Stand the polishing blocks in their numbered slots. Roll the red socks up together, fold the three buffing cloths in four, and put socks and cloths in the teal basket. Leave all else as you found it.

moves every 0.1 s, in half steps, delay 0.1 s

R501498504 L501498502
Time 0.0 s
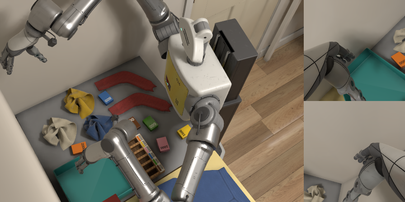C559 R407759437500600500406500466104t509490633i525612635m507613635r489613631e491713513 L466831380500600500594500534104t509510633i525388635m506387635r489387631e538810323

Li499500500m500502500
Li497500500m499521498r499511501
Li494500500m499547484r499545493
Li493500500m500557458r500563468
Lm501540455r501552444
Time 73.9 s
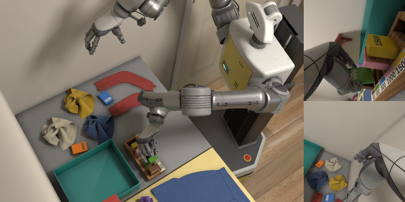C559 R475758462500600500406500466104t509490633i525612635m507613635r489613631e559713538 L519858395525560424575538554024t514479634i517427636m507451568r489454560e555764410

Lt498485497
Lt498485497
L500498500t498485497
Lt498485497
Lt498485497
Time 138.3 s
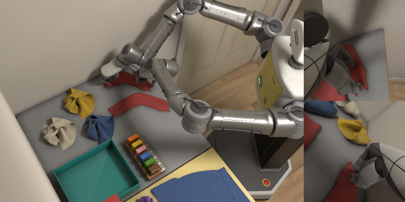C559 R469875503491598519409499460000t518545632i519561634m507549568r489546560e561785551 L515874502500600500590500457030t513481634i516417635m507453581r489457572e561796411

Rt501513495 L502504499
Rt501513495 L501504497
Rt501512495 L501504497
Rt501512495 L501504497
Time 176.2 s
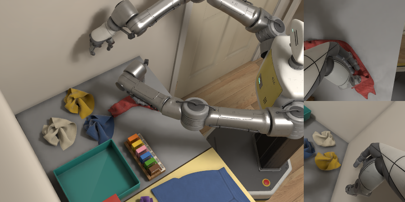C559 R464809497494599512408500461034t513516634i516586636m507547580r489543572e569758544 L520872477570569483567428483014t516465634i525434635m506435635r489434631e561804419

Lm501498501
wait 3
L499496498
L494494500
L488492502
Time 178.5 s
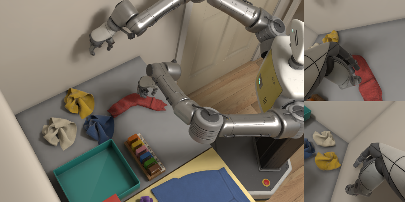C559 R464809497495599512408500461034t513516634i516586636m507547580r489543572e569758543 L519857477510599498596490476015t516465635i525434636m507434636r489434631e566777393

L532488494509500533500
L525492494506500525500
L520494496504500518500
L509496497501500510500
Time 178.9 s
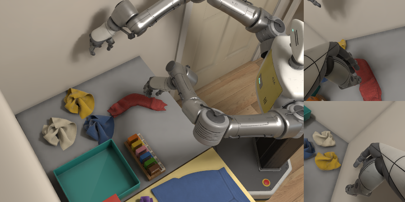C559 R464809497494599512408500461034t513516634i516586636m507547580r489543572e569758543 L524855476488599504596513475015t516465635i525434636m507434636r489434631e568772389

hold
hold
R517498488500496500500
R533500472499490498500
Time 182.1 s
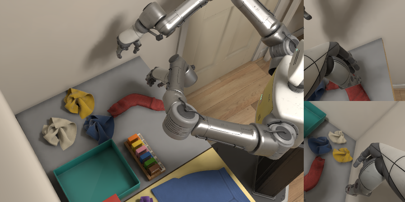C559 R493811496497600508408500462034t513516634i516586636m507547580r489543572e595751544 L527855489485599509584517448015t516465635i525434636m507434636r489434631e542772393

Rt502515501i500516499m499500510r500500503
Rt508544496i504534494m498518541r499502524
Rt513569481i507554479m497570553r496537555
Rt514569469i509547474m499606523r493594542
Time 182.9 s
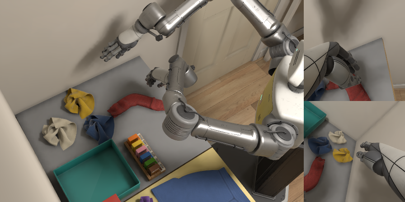C559 R492811496497600508408501462040t530602604i529652608m505663613r481649613e595751544 L527855489485599509584517448015t516465635i525434636m507434636r489434631e542772393

Rt499494502i502484514m500427523r502465518
Rt499491498i502477518m501390486r506409507
Rt498487497i502475517m501408446r508396460
Rt499490498m501459437r506435434
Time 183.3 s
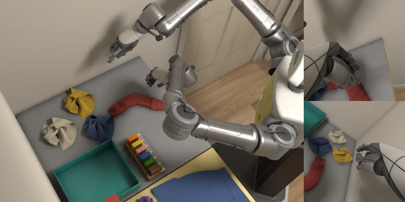C559 R492811496497600508408501462000t529595604i531633624m505562621r485580627e595751544 L527855489485599509584517448015t516465635i525434636m507434636r489434631e542772393

Rt499493499i500491505
Rt500497498i500496502
Rt500498500m500500496r500501495
R507500502500498500500 L503500497500498500500t500501500i500498500m500498500r500498500
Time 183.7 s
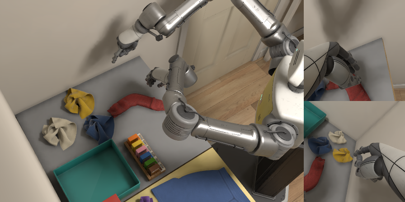C559 R492811496497600508408500462000t528587601i531620631m506544571r490540565e595751544 L527855489485599509584517448015t516465635i525434636m507434636r489434631e542772393

R523508511496492501500t500499501 L508502485500492500500t499505500i500495500m500495500r500495500
R541518522492486503500 L511508471500484500500t499506500i500494500m500493500r500493500
R558528535489478504500 L515512457500474500500
R568534540487472504500 L518516452499468498500
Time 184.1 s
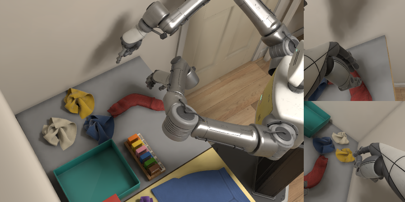C559 R498814498495600505410498456000t527586601i532619631m505544571r490541563e598752550 L528856485485598508588517455025t515470635i525429636m507428636r489428631e542772392

R572540539486470503500 L516520453497466499500
R568548534488470502500e543546572 L514520459497470499500
R563560523491474503500e537546559 L511518471497482499500
R557568512491476505500e529546549 L509516482
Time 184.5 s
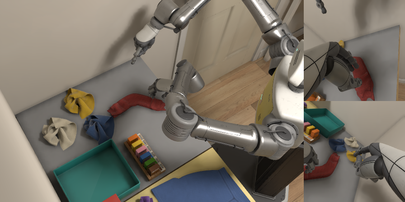C559 R510821505493600496420492440000t527586601i532619631m505544571r490541563e609759567 L530860477484599505595516473028t515471635i525428636m507427636r489426631e541774393

R554574505493478504500 L507514489
R552576504493478504500 L506514492500500500500
R552578504493478504500 L505514496
R549578502493480504500 L504514499
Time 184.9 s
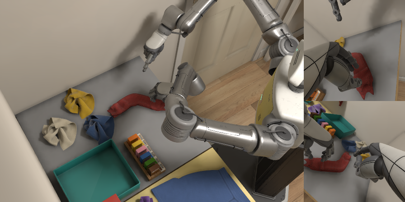C559 R522838507489599489433485428000t527586601i532619631m505544571r490541563e615768576 L532863474485599504596516476028t515471635i525428636m507427636r489426631e541776393

R545578502493480504500e508558525 L504512499
R538582500495484504500e504556520 L503514497
R525586498497490503500e492550509 L503518497
R514584497 L503520497
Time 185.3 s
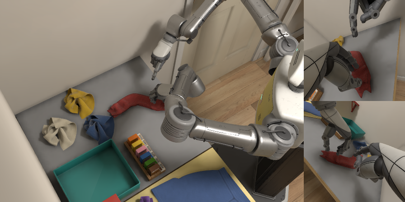C559 R530855508488598483443479421000t527586601i532619631m505544571r490541563e618779582 L532867474485599504596516476028t515471635i525428636m507427636r489426631e540778393

R506566498 L501516497
R503544497 L501510497
R503518497 L501504497
R501504497
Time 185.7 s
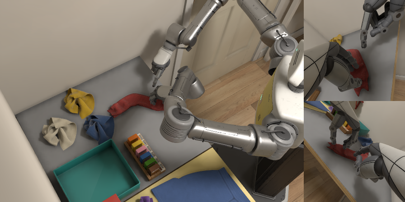C559 R531868508488598483444479420000t527586601i532619631m505544571r490541563e616786582 L532870474485599504596516476028t515471635i525428636m507427636r489426631e540780394

hold
hold
L501506496
L501514496
L502520493
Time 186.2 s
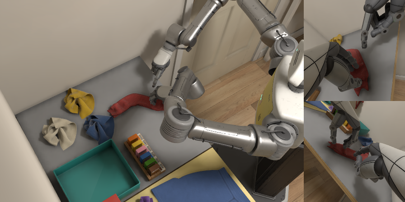C559 R531868508488598483444479420000t527586601i532619631m505544571r490541563e615786582 L532870474485599504596516476028t515471635i525428636m507427636r489426631e540781394

R503498497 L500518494
L503510495
hold
hold
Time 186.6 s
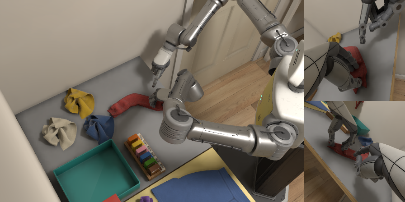C559 R531868508488598483444479420000t527586601i532619631m505544571r490541563e615786582 L532874473485599504596516476028t515471635i525428636m507427636r489426631e539783394

hold
L499500498
L499504498
L499506498
L501506497
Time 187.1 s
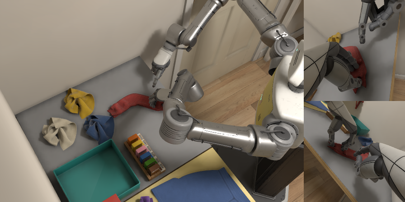C559 R531868508488598483444479420000t527586601i532619631m505544571r490541563e615786582 L532874473485599504596516476027t515471635i525428636m507427636r489426631e539783394

Lt500501500
hold
L499506498t500502500
hold
hold
Lt500502500
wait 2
Li500501500m500501500r500502500
L497504499t500497500i500503499m500502499r500506500
Lt500492499i500506499m500503499r500507500
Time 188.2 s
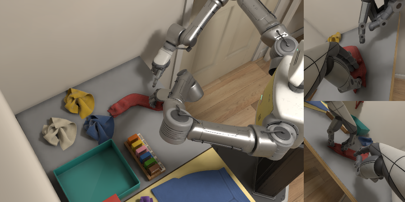C559 R531868508488598483444479420000t527586601i532619631m505544571r490541563e615786582 L532875473485599504596515476027t515471634i525428636m507427636r489427631e539784394

L496504499t501488497i499507498m500504498
Lt500492498i500505499m500503499r500503500
L498500501t500493498i500505499m499504499r500502500
L498500501t499496499
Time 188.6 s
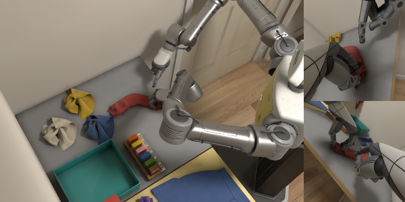C559 R531868508488598483444479420000t527586601i532619631m505544571r490541563e615786582 L531875473485599504596515476012t517461631i524435634m507431634r489434631e539784394

L497500499t499496499m500503500r500502500
L497502499t499497499i500502499r500502500
L497502499t499497500i500502500m500502501r500502500
L497500499t499500500i500501500r500502500
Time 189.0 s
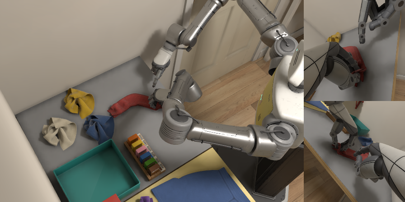C559 R531868508488598483444479420000t527586601i532619631m505544571r490541563e615786582 L530875473485599504596516476004t518457631i524438633m506435634r489436631e539784395

L497500499t498508503i500496502m500499501r500499500
Lt499505503i500499502m500502501r500501500
L499500498r500501500
Lt499504502i501499501m500499501r500501500
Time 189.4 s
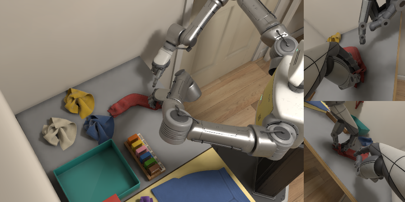C559 R531868508488598483444479420000t527586601i532619631m505544571r490541563e615786582 L529875474485599504596516476006t517459632i524437635m506436635r489437631e539784394

L501504497t500499500i500502499m500501500r500504500
L501506497t500493498i499505498m500503499r500504500
Lt501489497i499507498m500504499
Lt500491497m500503499
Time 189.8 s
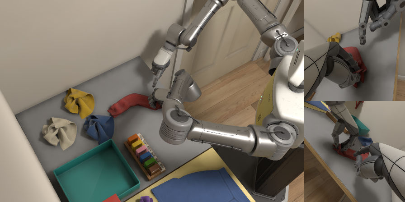C559 R531868508488598483444479420000t527586601i532619631m505544571r490541563e615786582 L529875474485599504596516476002t517457633i524440634m506438635r489441632e539784394

L501502497t500492497m500503499r500501500
Lt500492497i499506498r500501500
L501504497t500492497
Lt500492497r500501500
Lt500492497
Lt500492497
Lt500492497
Lt500492497
Lt500492497
Lt500492497
Lt500492497
Lt500492497
Lt500492497
Lt500492497
L499502498499500496500t500492497
L497500497499500490500t500492497
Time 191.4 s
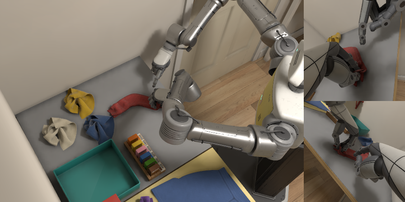C559 R531868508488598483444479420000t527586601i532619631m505544571r490541563e615786582 L529875474485599504596516476000t518456632i524440635m506440634r489443631e539784394

L495494497497500484500t500492497
L493488498494500477500t500491497i499506498
L490482501493500473500t500492497
L490480501493500473500t500492497
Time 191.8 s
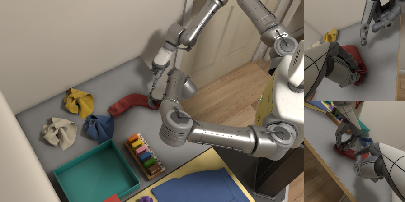C559 R531868508488598483444479420000t527586601i532619631m505544571r490541563e615786582 L528874474497600500597503475000t518456632i524440635m506440634r489444631e539783392

L492480501494500475500t500491497
L489482499495500474500t500491497
L490484501495500472500t500491497m500502500
L490488501495500472500t500491497i499507498
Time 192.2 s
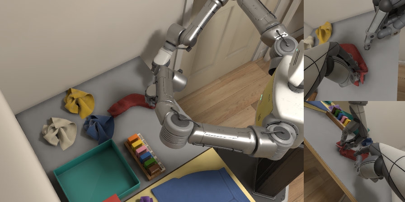C559 R531868508488598483444479420000t527586601i532619631m505544571r490541563e615786582 L527870474516599496596484476000t518455633i524440635m506440634r489444631e539782389

L492492501495500472500t500491497r500501500
L492494501495500472500t500491497m500503499
L490494501493500473500t501490497i499507498
L490496501494500475500t501490496r500501500
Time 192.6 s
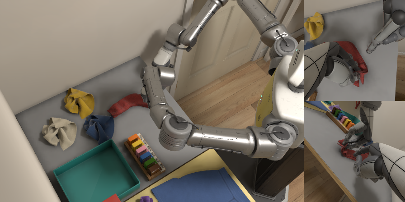C559 R531868508488598483444479420000t527586601i532619631m505544571r490541563e615786582 L526869475535593491590464477000t518456633i524441635m506441634r489444631e539786389

L489496499494500475500t501489496i499508497
L491498499495500474500t501489496m500503499r500501500
L488498502494500477500t501489496
L486500503495500479500t501489496
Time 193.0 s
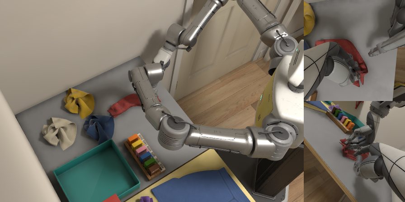C559 R531868508488598483444479420000t527586601i532619631m505544571r490541563e615786582 L524868475552585487582447479000t518456633i525441635m507442635r489445631e538791392

L484502503496500482500t501489496
L482504502497500486500t501489496
L482504504496500489500t501489496
L484506503497500491500t501489496
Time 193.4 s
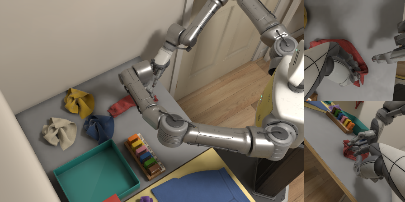C559 R531868508488598483444479420000t527586601i532619631m505544571r490541563e615786582 L520868476562577485575436481000t518456633i525441635m507442635r489446631e538796397

L486508503497500492500t501489496
L485510501t501489496
L488510502t501489496
L487510500t501489496
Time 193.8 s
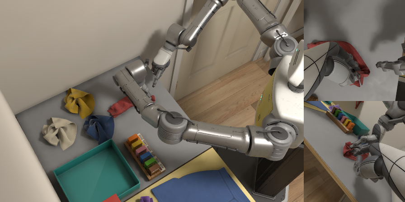C559 R531868508488598483444479420000t527586601i532619631m505544571r490541563e616786582 L517870477566574483571432482000t518456633i525441635m507442635r489446631e538799401

L489510499t501489496
L492508501t501489496
Lt501489496
Lt501489496
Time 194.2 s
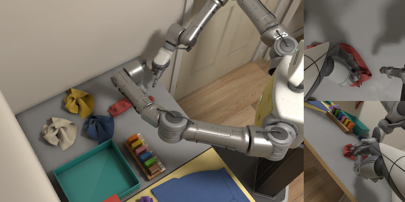C559 R531868508488598483444479420000t527586601i532619631m505544571r490541563e616786582 L515872477565574483572433482000t518456633i525441635m507442635r489446631e538801403

L501498497t501489496
Lt501489496
Lt501489496
Lt501489496
Lt501489496
Lt501489496
Lt501489496
R501498491 Lt501489496
R501500483 Lt501489496
R497502473 Lt501489496
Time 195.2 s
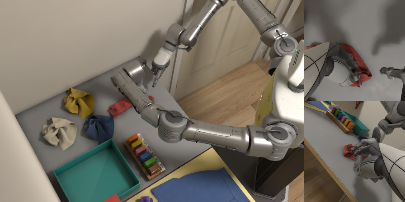C559 R531868507488598483444479420000t527586601i532619631m505544571r490541563e615786582 L515872477565574483572433482000t518456633i525441635m507442635r489446631e538801404

R497504467502500499500e472490480 Lt501489496
R496506463e466490475 Lt501489496
R498506463e470500479 Lt501489496
R498512469e476512485 Lt501489496
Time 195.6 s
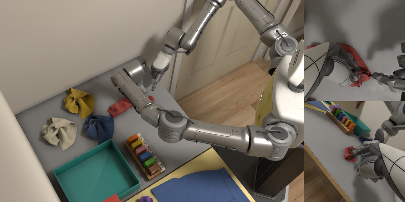C559 R530869502488598483444480420000t527586601i532619631m505544571r490541563e611784578 L515872477565574483572433482000t518456633i525441635m507442635r489446631e538801404

R499516477 Lt501489496
R499518484 Lt501489496
R500518487 Lt501489496
R501518491 Lt501489496
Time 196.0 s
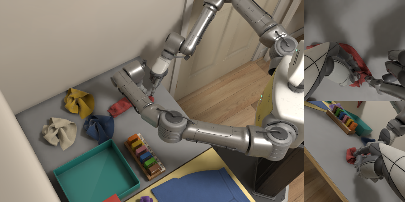C559 R529872497488598484444480420000t527586601i532619631m505544571r490541563e608787577 L515873477565574483572433482000t518456633i525441635m507442635r489446631e538801404

R500518494 Lt501489496
R500516494 Lt501489496
R500512494 Lt501489496
R503510495 Lt501489496
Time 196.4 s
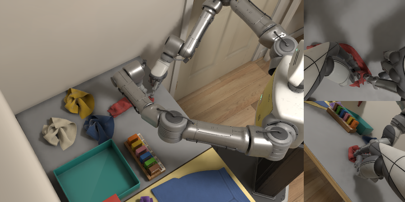C559 R528876496488598483444480420000t527586601i532619631m505544571r490541563e607792577 L515872477565574483572433482000t518456633i525441635m507442635r489446631e538801404

R503506495 Lt501489496
R503504497 Lt501489496
Ri499499500 Lt501489496
Lt501489496
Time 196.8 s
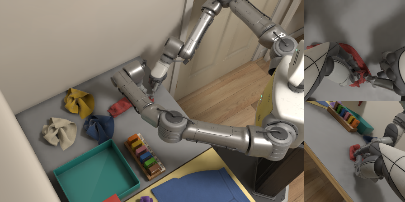C559 R528877496488598483444479420000t527586601i532619631m505544571r490541563e606794577 L515873477565574483572433482000t518456633i525441635m507442635r489446631e538801404

Lt501489496
Ri500499500 Lt501489496
Lt501489496
Lt501489496
R503502497 Lt501489496
R503504497499502498500 Lt501489496
Lt501489496
Lt501489496
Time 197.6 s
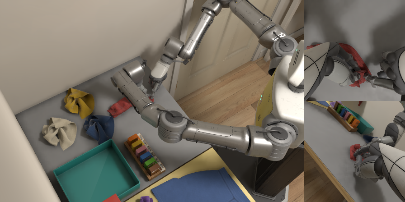C559 R528878496488598483443479420000t527586601i531619631m505544571r490541563e607795577 L515873477565574483572433482000t518456633i525441635m507442635r489446631e538801404

Lt501489496
Lt501489496
Lt501489496
Ri499498501 Lt500492497i499505498m500501499r500498500
Lt499500499i500499499m500497500r500493500
L501496497t499507501i500494500m500493501r500491500
Lt498509501i500494500m500493501r500491500
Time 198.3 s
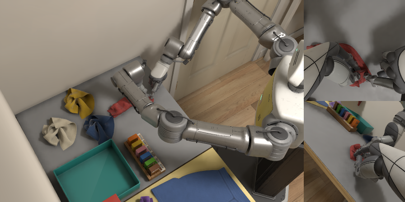C559 R528878496489598483443479421000t527586601i531619631m505544571r490541563e607795577 L515873477565574483572433482000t517456633i525440635m507440634r489441631e538801404

Li500495501m500494501
Lm500496501
hold
L502498499m500496501
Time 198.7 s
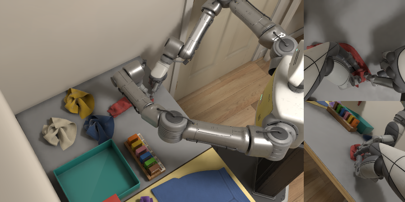C559 R528878496489598483443479421000t527586601i531619631m505544571r490541563e607795577 L515872477565574483572433482015t516465634i525434636m507434635r489434631e538801404

hold
hold
L501498497
Ri501499500 Li500501500
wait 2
Ri500499501
L499498498m499498501
L495496497
L491492499
L487490498m500499500
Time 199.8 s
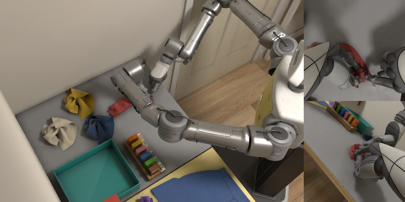C559 R528878496489598483443479421000t527586601i531619631m505544571r490541563e606795577 L514872477565574483572433482015t516465634i525435636m506433636r489434631e538801404

L485486499t500503500i500496500m501496500r500496500
L487482498501500504500t499506500i500493499m501495499r500493500
L489478498504500511500t499509500i500490500m500492500r500490500
L494476494506500523500t498510500i500489500m500491500r500490500
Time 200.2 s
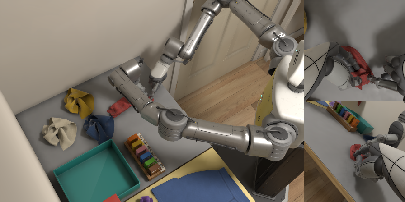C559 R528878496489598483443479421000t527586601i531619631m505544571r490541563e607795577 L511869477565574483572433482021t516468634i525431635m506429636r489430631e539800405

Ri499499500 L499474492508500531500t498511500i500489500m500490500r500489500
L504472492510500535500r500493500
L506470494510500535500
Ri500499500 L510476492510500535500
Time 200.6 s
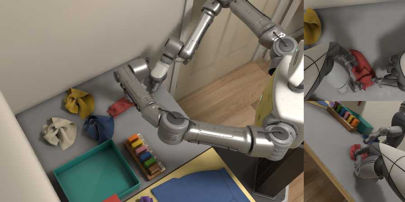C559 R528878496489598483443479421000t527586601i531618631m505544571r490541563e607795577 L509865477549586488584450479046t514480634i525418635m506418635r489417631e538792397

L516482492510500535500e507450470
L524488490508500535500e509450476
L528490490508500535500e509458482
L533494491510500535500
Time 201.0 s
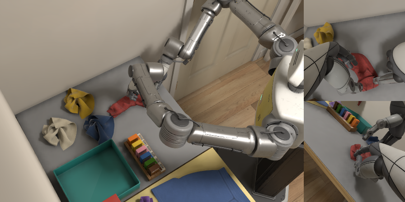C559 R528878496489598483443479421000t527586601i531618631m505544571r490541563e606795577 L511862475525597494593474476048t513481634i525417635m506417635r489417631e539781390

L531496492508500531500
L525498494506500525500
L517500494503500516500
hold
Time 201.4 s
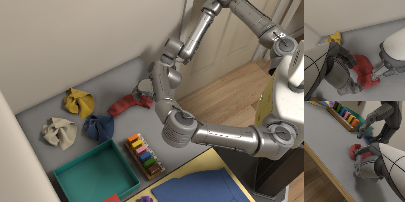C559 R528878496489598483443479421000t527586601i531618631m505544571r490541563e606795577 L516861474503600500597497475048t513481634i525417635m506417635r489417631e541775388

L504498499501500502500
hold
hold
L506504498499498504500t501496500i500502500m500503500r500503500
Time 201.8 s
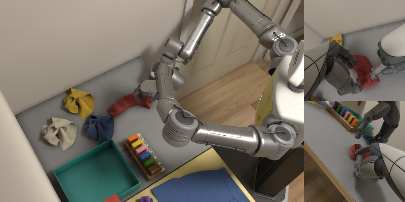C559 R528878496489598483443479421000t527586601i531618631m505544571r490541563e606795577 L517861474500600501597500475048t513481634i525417635m506417635r489417631e541774388

Ri500500501 L512510498501498510500t501494500i500504500m500505500r500505500
L519518500504500518500i500504500m500505500r500505500
L521522499505500521500t501496500i500504500m500505500r500505500
L521524499503500520500t500501500i500501500m500501500r500503500
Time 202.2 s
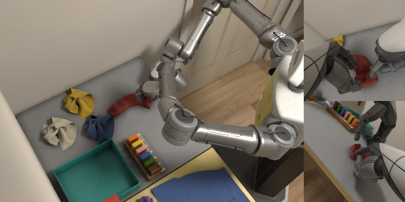C559 R528878496489598483443479421000t527586601i531619631m505544571r490541563e606795577 L518863474493600502597507476039t514476634i525420635m506421635r489421631e541774389

L516522499504500518500t500496500i500502500m500501500
R501500497i501499500 L511520501t500499500i500501500m500501500
L506518498i500500501m500501500
L501516497t500494499i500503500m500503500
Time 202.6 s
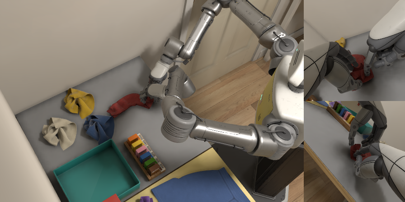C559 R528878496489598483443479421000t527586601i531619631m505544571r490541563e606795577 L521868475482598505595519476034t515474634i525423635m506424635r489424631e540777393

Ri500499500 L501516497t500501500i500502500m500501500
L502516499t500501500m500499500
Ri499499500 L502516499m500499500
L501512497
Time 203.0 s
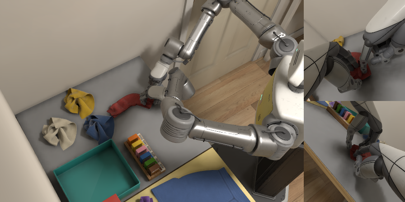C559 R528878496489598483443479421000t527586601i532619631m505544571r490541563e606795577 L521872475482598505595519476032t515473634i525425635m506425635r489424631e540780394

L501508497
hold
hold
hold
